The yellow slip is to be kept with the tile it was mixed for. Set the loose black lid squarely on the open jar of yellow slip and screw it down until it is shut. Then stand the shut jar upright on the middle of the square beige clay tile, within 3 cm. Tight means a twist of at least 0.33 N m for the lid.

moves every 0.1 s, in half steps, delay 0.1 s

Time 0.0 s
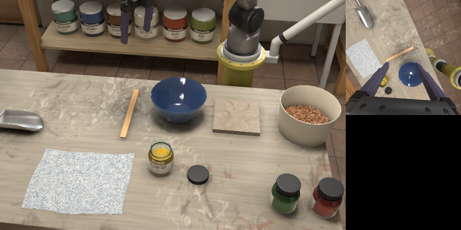C543 R472651493486599503561506579080e536586539

hold
R504502495500498500500
R509508486502492499500
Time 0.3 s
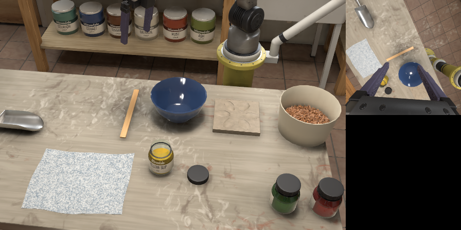C543 R472651493486599503560506580080e536586539

R520516469503482496500
R531526452503472496500
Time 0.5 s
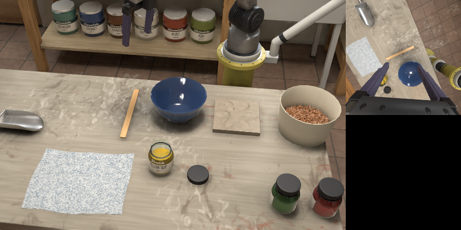C543 R474652490487599503555505583080e535586538

R542534434504462495500
R551542418503454494500
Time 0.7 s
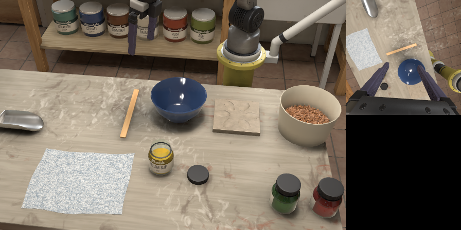C543 R479656483488599503543503590080e535587534

R556546411503448494500
R558548410503446494500
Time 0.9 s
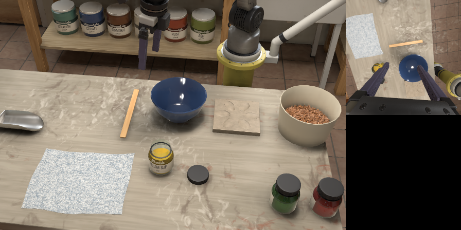C543 R485661473490599503524500597080e535589529

R559548407502448492500
R559548407502448492491
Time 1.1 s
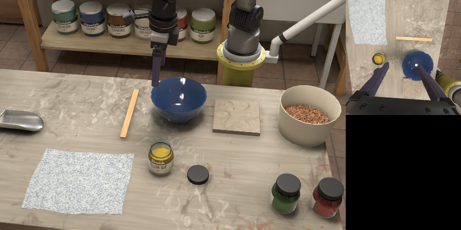C543 R491666463492600502504498600080e535592522

R558548410502448495500
R558546410501448493500
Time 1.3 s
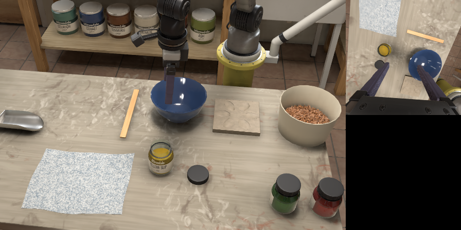C543 R498672452494600502484497599071e535596515

R558548410501446493500
R558550410499446494500
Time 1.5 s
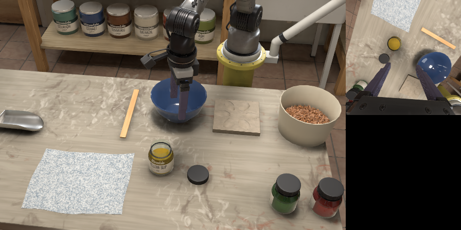C543 R504677442496600502464497593071e535601507

R553554417497452495500
R544562431497460495500
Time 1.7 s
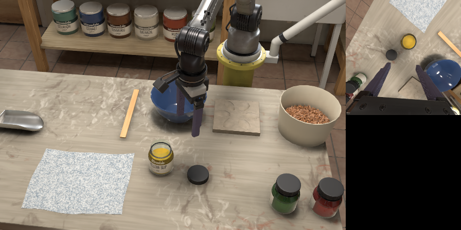C543 R510683433498600501447498585071e536606500

R532566449498472496500
R520564466499482498500
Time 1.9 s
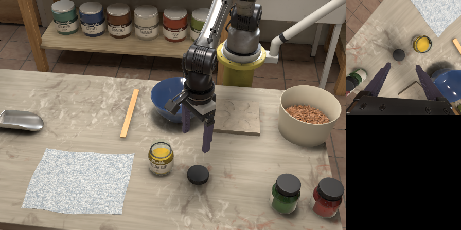C543 R514690427499600500437499578071e536611494

R511558483499490498500
R503552494
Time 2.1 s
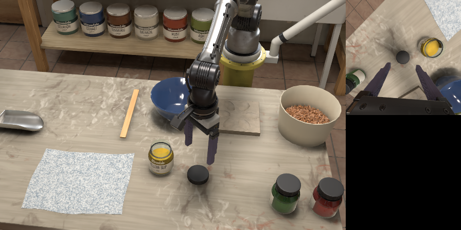C543 R515697425500600501434500575071e536614492

R500540500
R500528500
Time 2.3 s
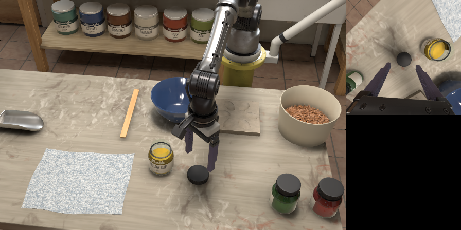C543 R515702425500600500434500575071e536616491

R500514500
hold
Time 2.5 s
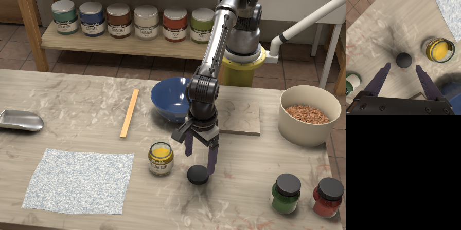C543 R515703425500600500434500575071e536617490

R500500500
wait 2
R500508500
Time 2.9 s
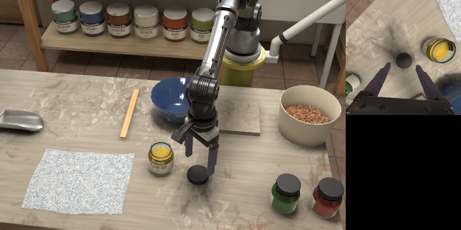C543 R515704425500600500434500575071e536617490

R498518501
R497532504
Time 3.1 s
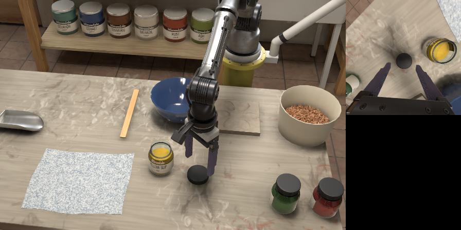C543 R515705425500600500434500575071e536617490

R497544504
R499546503
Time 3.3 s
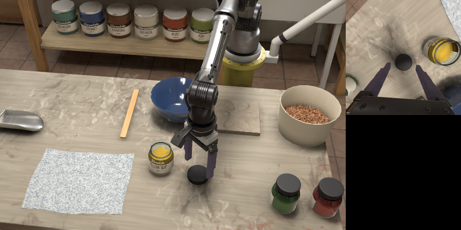C543 R515710425500600500434500575071e535619489

R500536500
R500524500
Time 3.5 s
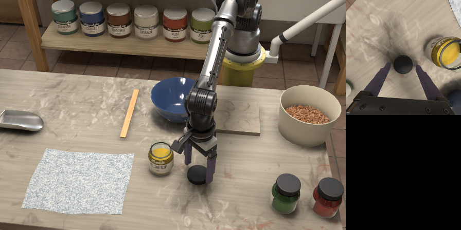C543 R515714425500600500434500575071e535621488

R500514500
R500506500
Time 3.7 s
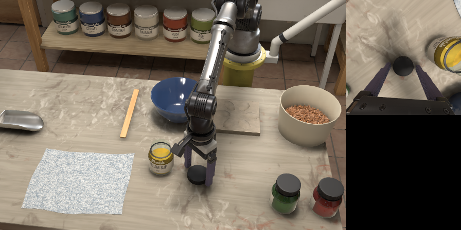C543 R515716425500600500434500575071e535621488

hold
hold
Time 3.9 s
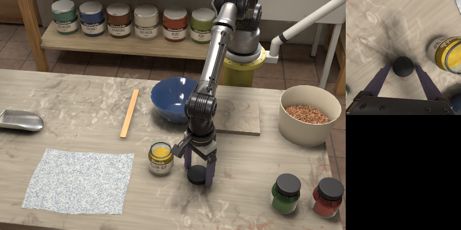C543 R515716425500600500434500575071e535622488

R500500500500500500472
hold
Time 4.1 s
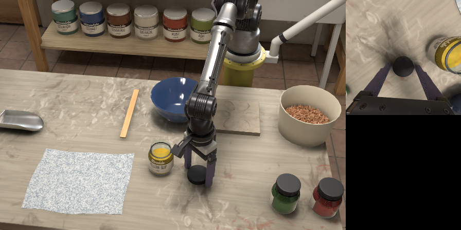C543 R515716425500600500434500575063e535622488

hold
hold
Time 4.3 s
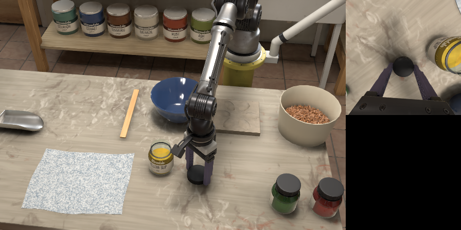C543 R515716425500600500434500575056e535622488

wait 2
R500480500
R500456500
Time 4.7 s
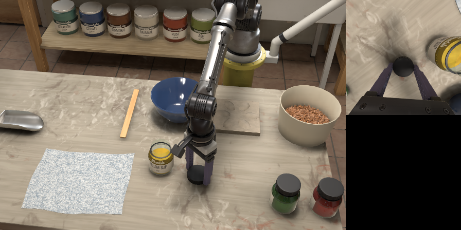C543 R515715425500600500434500575056e535621488

R499426498
R498410501
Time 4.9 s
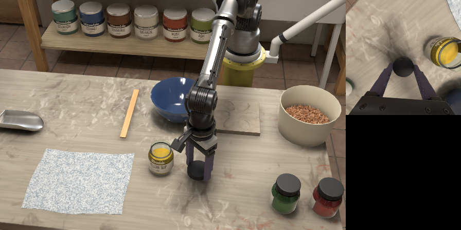C543 R515707425500600500434500575056e536618490

R487410505500502500500
R471430509502506499500
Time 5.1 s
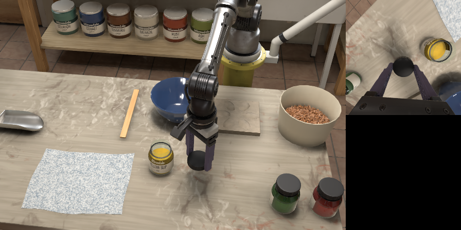C543 R514697426500600500434500575056e536614492

R448458517500512500500
R428486523500516500500
